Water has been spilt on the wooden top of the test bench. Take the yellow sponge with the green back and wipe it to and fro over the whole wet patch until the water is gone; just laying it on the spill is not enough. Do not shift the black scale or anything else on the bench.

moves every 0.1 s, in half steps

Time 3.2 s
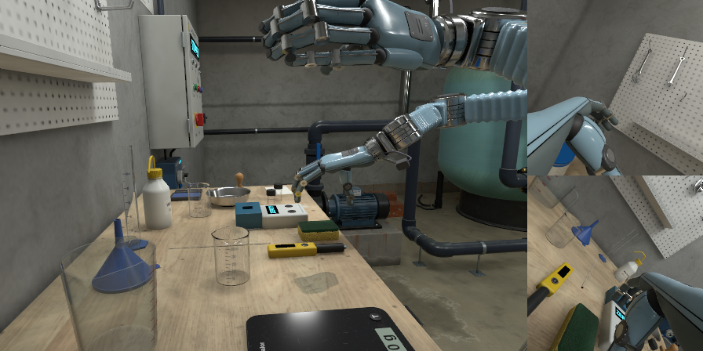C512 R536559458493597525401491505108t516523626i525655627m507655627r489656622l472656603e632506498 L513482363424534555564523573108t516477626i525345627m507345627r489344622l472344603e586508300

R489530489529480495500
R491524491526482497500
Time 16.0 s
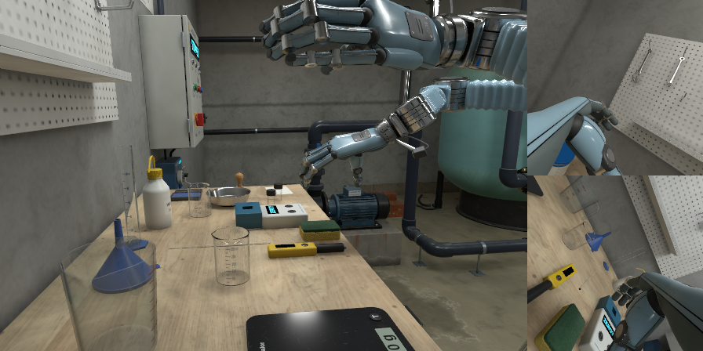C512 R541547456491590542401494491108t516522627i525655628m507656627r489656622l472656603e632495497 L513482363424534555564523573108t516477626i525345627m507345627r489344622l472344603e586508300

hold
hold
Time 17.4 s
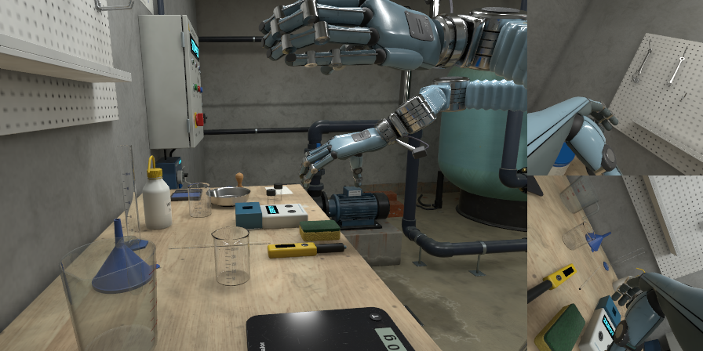C512 R541547456491590542401494491108t516522627i525655628m507656627r489656622l472656603e632495497 L513482363424534555564523573108t516477626i525345627m507345627r489344622l472344603e586508300

hold
hold
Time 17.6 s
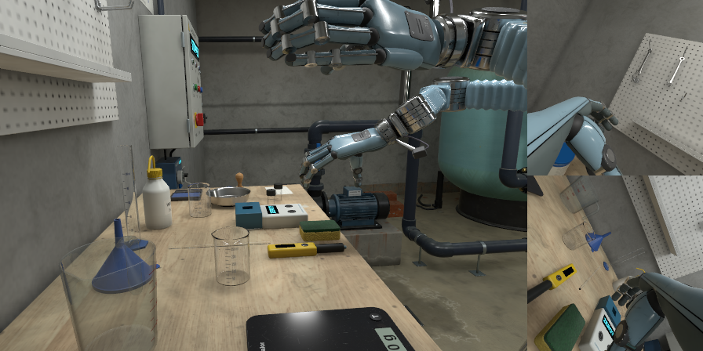C512 R541547456491590542401494491108t516522627i525655628m507656627r489656622l472656603e632495497 L513482363424534555564523573108t516477626i525345627m507345627r489344622l472344603e586508300

hold
hold
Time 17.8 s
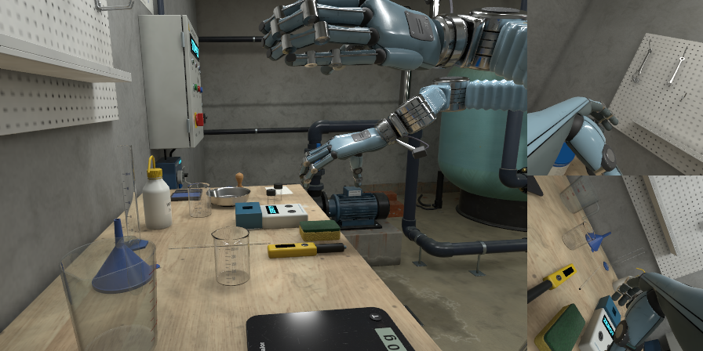C512 R541547456491590542401494491108t516522627i525655628m507656627r489656622l472656603e632495497 L513482363424534555564523573108t516477626i525345627m507345627r489344622l472344603e586508300

hold
hold
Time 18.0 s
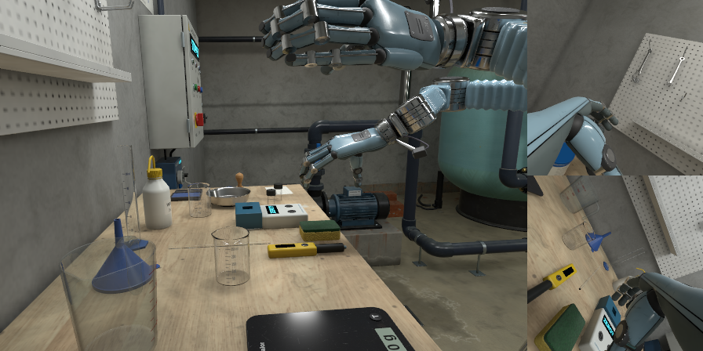C512 R541547456491590542401494491108t516522627i525655628m507656627r489656622l472656603e632495497 L513482363424534555564523573108t516477626i525345627m507345627r489344622l472344603e586508300

hold
hold
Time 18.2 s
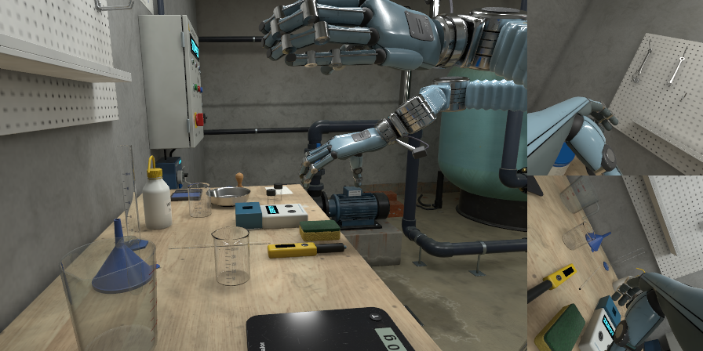C512 R541547456491590542401494491108t516522627i525655628m507656627r489656622l472656603e632495497 L513482363424534555564523573108t516477626i525345627m507345627r489344622l472344603e586508300

hold
hold
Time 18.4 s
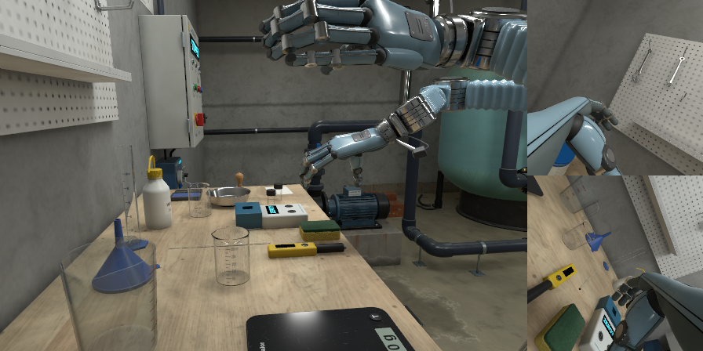C512 R541547456491590542401494491108t516522627i525655628m507656627r489656622l472656603e632495497 L513482363424534555564523573108t516477626i525345627m507345627r489344622l472344603e586508300

hold
hold
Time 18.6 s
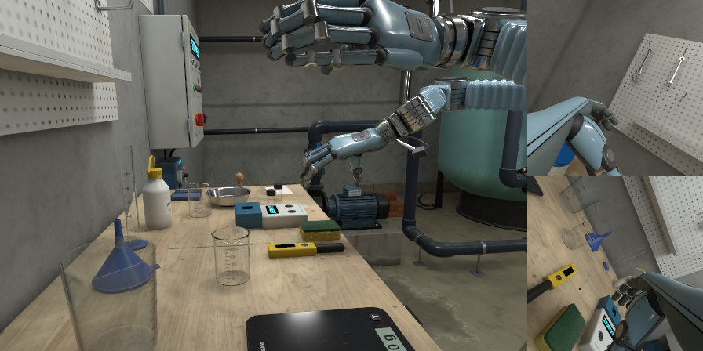C512 R541547456491590542401494491108t516522627i525655628m507656627r489656622l472656603e632495497 L513482363424534555564523573108t516477626i525345627m507345627r489344622l472344603e586508300

hold
hold
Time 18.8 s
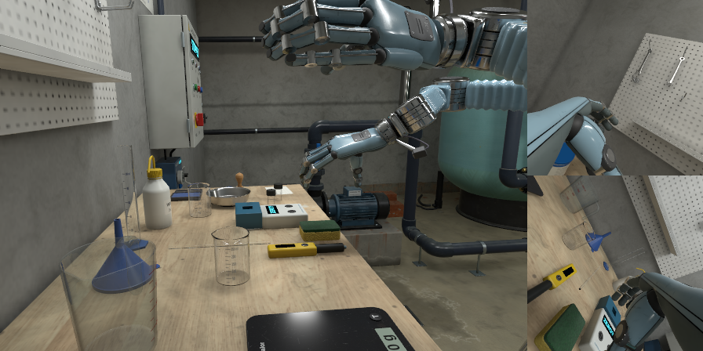C512 R541547456491590542401494491108t516522627i525655628m507656627r489656622l472656603e632495497 L513482363424534555564523573108t516477626i525345627m507345627r489344622l472344603e586508300

hold
hold
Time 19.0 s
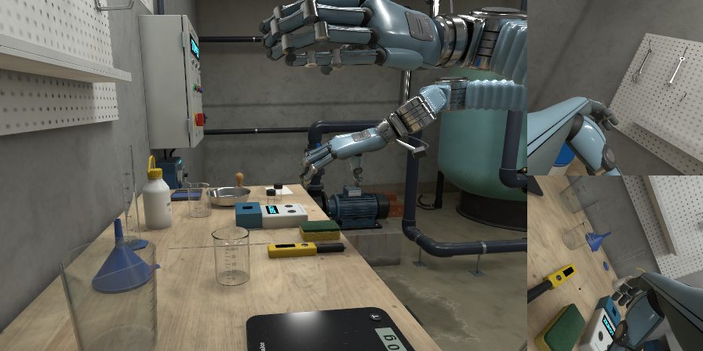C512 R541547456491590542401494491108t516522627i525655628m507656627r489656622l472656603e632495497 L513482363424534555564523573108t516477626i525345627m507345627r489344622l472344603e586508300

hold
hold
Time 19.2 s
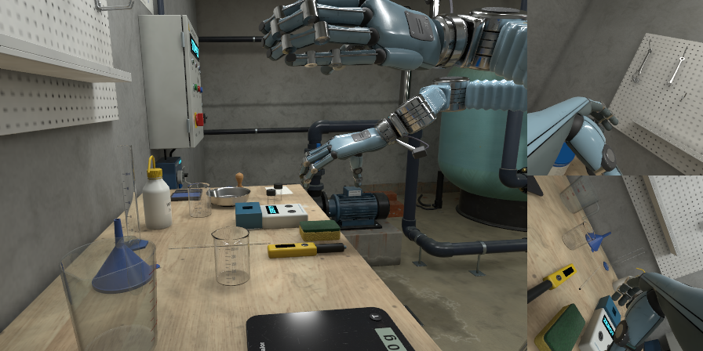C512 R541547456491590542401494491108t516522627i525655628m507656627r489656622l472656603e632495497 L513482363424534555564523573108t516477626i525345627m507345627r489344622l472344603e586508300

hold
hold
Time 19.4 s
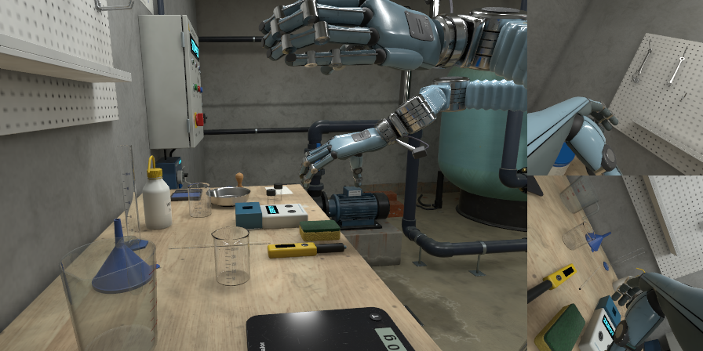C512 R541547456491590542401494491108t516522627i525655628m507656627r489656622l472656603e632495497 L513482363424534555564523573108t516477626i525345627m507345627r489344622l472344603e586508300

hold
hold
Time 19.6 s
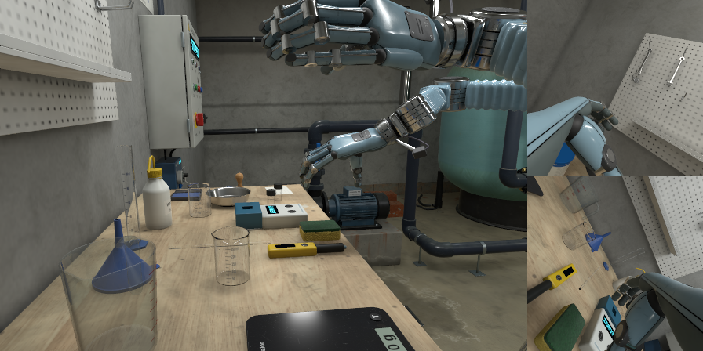C512 R541547456491590542401494491108t516522627i525655628m507656627r489656622l472656603e632495497 L513482363424534555564523573108t516477626i525345627m507345627r489344622l472344603e586508300

hold
hold
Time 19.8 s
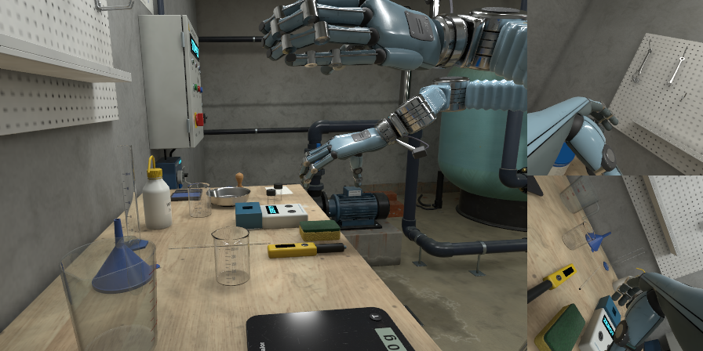C512 R541547456491590542401494491108t516522627i525655628m507656627r489656622l472656603e632495497 L513482363424534555564523573108t516477626i525345627m507345627r489344622l472344603e586508300

hold
hold
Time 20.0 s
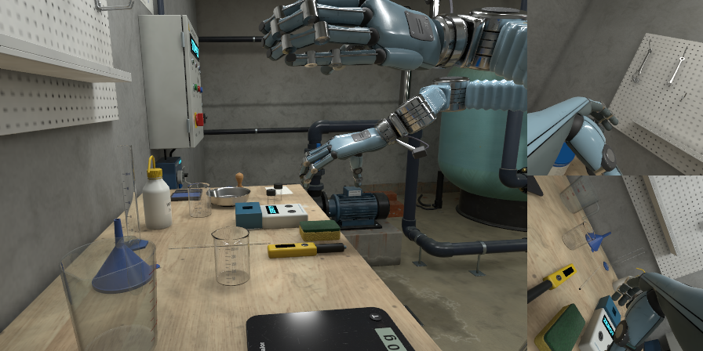C512 R541547456491590542401494491108t516522627i525655628m507656627r489656622l472656603e632495497 L513482363424534555564523573108t516477626i525345627m507345627r489344622l472344603e586508300

done
